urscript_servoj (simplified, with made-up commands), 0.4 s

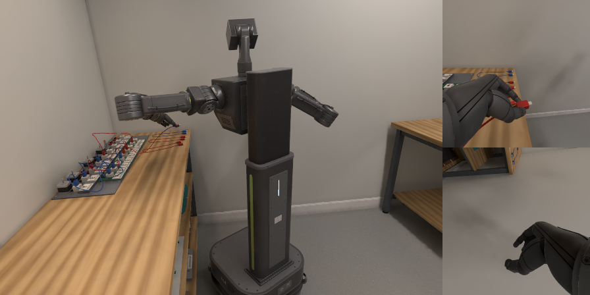R joints -49 38 61 133 68 -48 -58, 344 -496 138, 51 -52 -68, 78 61 12, 17, tips 13 19 104, 13 60 105, 5 36 62, -8 34 55, -18 33 50. L joints 41 97 -55 129 129 -32 4, 374 225 157, -22 -66 -72, -95 32 0, 3, tips 13 -27 104, 14 -49 105, 5 -38 53, -9 -36 47, -18 -35 43. Torso joints 687. Base. Camera -891 760 526, 78 -51 -36, -56 -83 -6
right: servoj([-0.8492, 0.6555, 1.0638, 2.3218, 1.1867, -0.8444, -1.0111])
right: rq_move(203)
right: set_thumb([0.013, 0.019, 0.104])
right: set_index([0.013, 0.060, 0.105])
right: set_middle([0.005, 0.036, 0.062])
right: set_ring([-0.008, 0.034, 0.055])
right: set_little([-0.018, 0.033, 0.050])
left: servoj([0.7141, 1.6843, -0.9539, 2.2538, 2.2476, -0.5612, 0.0613])
left: rq_move(244)
left: set_thumb([0.013, -0.027, 0.104])
left: set_index([0.014, -0.049, 0.105])
left: set_middle([0.005, -0.038, 0.053])
left: set_ring([-0.009, -0.036, 0.047])
left: set_little([-0.018, -0.035, 0.043])
set_torso([0.687])
set_base([0.000, 0.000, 0.0000])

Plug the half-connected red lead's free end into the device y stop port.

right: servoj([-0.8509, 0.6527, 1.0667, 2.3245, 1.1886, -0.8447, -1.0124])
right: rq_move(204)
right: set_little([-0.017, 0.033, 0.049])
left: servoj([0.7147, 1.6893, -0.9570, 2.2561, 2.2545, -0.5595, 0.0545])
left: rq_move(255)
left: set_thumb([0.014, -0.036, 0.101])
left: set_index([0.015, -0.040, 0.102])
left: set_ring([-0.009, -0.036, 0.048])
set_base([0.024, -0.014, 0.0000])
